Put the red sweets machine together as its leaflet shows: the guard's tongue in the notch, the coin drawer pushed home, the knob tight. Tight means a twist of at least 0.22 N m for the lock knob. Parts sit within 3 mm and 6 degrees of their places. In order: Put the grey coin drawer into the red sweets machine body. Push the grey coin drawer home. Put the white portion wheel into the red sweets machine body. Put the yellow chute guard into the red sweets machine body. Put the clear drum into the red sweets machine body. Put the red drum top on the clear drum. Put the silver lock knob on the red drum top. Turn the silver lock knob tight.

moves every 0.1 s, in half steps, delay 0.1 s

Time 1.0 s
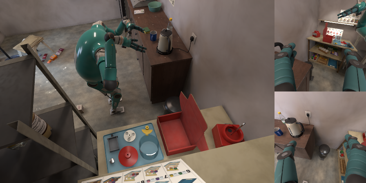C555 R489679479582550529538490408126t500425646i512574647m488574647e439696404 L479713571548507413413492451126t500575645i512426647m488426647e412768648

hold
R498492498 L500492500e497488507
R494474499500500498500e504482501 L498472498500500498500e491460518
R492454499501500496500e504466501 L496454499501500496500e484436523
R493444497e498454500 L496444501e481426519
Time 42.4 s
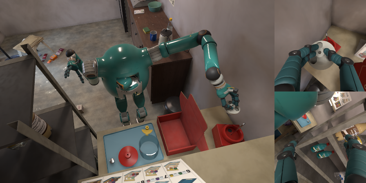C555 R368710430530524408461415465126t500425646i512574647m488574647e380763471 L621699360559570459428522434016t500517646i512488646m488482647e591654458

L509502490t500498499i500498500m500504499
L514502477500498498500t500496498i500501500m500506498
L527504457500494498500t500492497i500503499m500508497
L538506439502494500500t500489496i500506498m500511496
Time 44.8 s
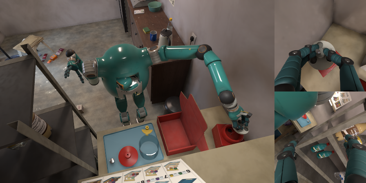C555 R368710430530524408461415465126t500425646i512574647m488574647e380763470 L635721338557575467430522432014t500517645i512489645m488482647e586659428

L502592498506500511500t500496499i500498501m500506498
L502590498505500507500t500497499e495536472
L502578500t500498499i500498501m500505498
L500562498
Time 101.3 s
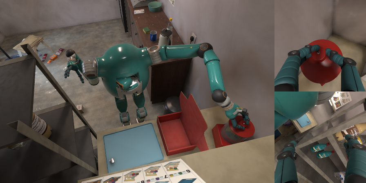C555 R368710430530524408461415465126t500425646i512574647m488574647e380763470 L635714337567560457435521427023t500522645i512491642m488472647e589660435

L476470516t500503499i500495500m500497499
L467460522t500508500i500486502m500494499e500478526
L464456524t500512500i500480503m500491499e499474529
L466456524i500481503m500495500e501482528
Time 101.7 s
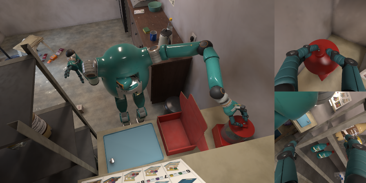C555 R368710430530524408461415465126t500425646i512574647m488574647e380763470 L630708340567560456434521427032t500526645i512485643m488468647e589657439

L473466519t500507500i500487502m500499500
L484480513m500502500
L493492505i500497501
Li500498501
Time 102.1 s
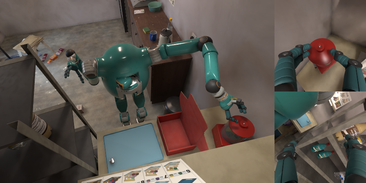C555 R368710430530524408461415465126t500425646i512574647m488574647e380763470 L624701344567560457435521427054t500536645i512467646m488463647e589655443

hold
hold
L489496498t500495500i500505500m500505500
L477492494498498502500
L458482491499496508500m500505500
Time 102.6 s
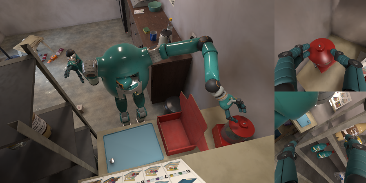C555 R368710430530524408461415465126t500425646i512574647m488574647e380763470 L623701344567560457435521427054t500536645i512465647m488465647e589654443

L439472488500494512500t500495499i500504499m500504499
L422460485499490518500t500499500i500501500m500502500
L412452482498486523500e472466464
L408450483498484525500e465462459
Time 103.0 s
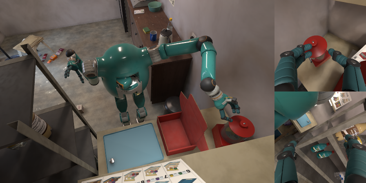C555 R368710430530524408461415465126t500425646i512574647m488574647e380763470 L613696342565564459436516425043t500530645i512470646m488470646e586651439

L406450481498484527500e462464458
L404454482500484526500e458468454
L401460480500484526500
L399474478500484524500
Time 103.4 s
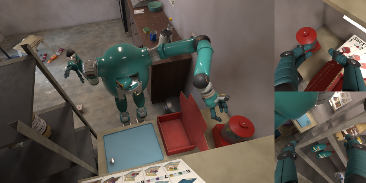C555 R368710430530524408461415465126t500425646i512574647m488574647e380763470 L590685338555576466445502417044t500531645i512470647m488470647e578643430

L399486478502482524500
L399500478504482524500
L399514478504482524500
L401528478504482524500e452498453
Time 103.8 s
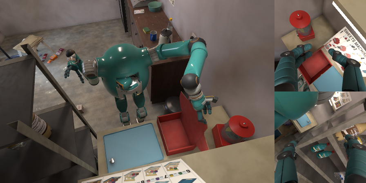C555 R368710430530524408461415465126t500425646i512574647m488574647e380763470 L568681333545585473457494410044t500531645i512470647m488470647e568640419

L405538477504484524500
L409546479504482522500
L412554480506482521500
L416564482508482523500
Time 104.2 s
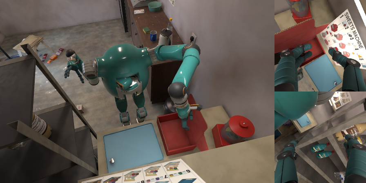C555 R368710430530524408461415465126t500425646i512574647m488574647e380763470 L547689328533592481471491405044t500531645i512470647m488470647e558641408

L420568483508482523500
L422572483508480521500
L424574484508480521500
L427578486508480521500
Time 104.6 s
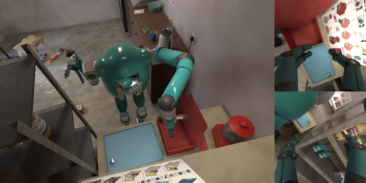C555 R368710430530524408461415465126t500425646i512574647m488574647e380763470 L529703325520597490486493401044t500531645i512470647m488470647e550648398

L429578486507480519500
L431580485507482517500
L431582487507484515500
L431582489506488511500
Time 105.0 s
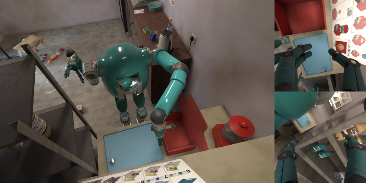C555 R368710430530524408461415465126t500425646i512574647m488574647e380763470 L513720322507600498502498400044t500531645i512470647m488470647e543659390

L431582489504492510500
L431584489
L432586491498498502500
L430582494
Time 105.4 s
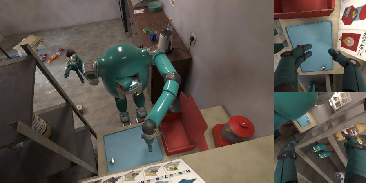C555 R368710430530524408461415465126t500425646i512574647m488574647e380763470 L498738319501600502508501400044t500531645i512470647m488470647e534670384

L430578495
L437568496
L447556499
L462538500
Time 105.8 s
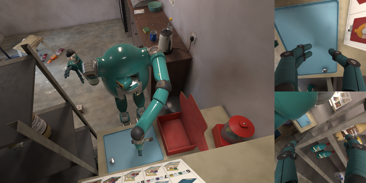C555 R368710430530524408461415465126t500425646i512574647m488574647e380763470 L485754318500600501509501400044t500531645i512470647m488470647e521681380

L476524500
L490510500
hold
hold
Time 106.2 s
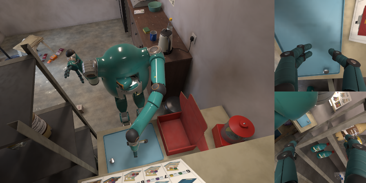C555 R368710430530524408461415465126t500425646i512574647m488574647e380763470 L477761318500600501509501400044t500531645i512470647m488470647e515686380

hold
hold
B501500496
B506501483
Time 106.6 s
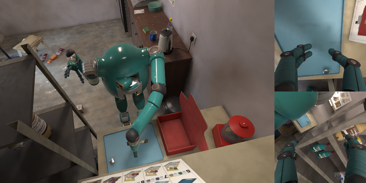C555 R368710430530524408460415465126t500425646i512574647m488574647e380763470 L477761318500600501509500400044t500531645i512470647m488470647e516685380

B512503466
B518504451
B522505440
B523505435
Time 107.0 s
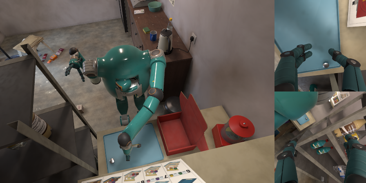C555 R368710435519524405457415470126t500425646i512574647m488574647e384763473 L465761312500600500498500400044t500531645i512470647m488470647e511685371

B522505435
B520504442
B516503454
B511502470
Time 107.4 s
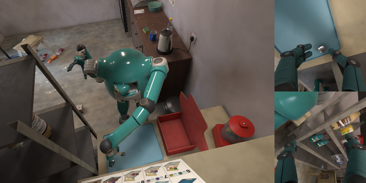C555 R370710443501524403452415478126t500425646i512574647m488574647e393763478 L442761304501600501479501402044t500531645i512470647m488470647e498685354

B505501487
hold
hold
hold
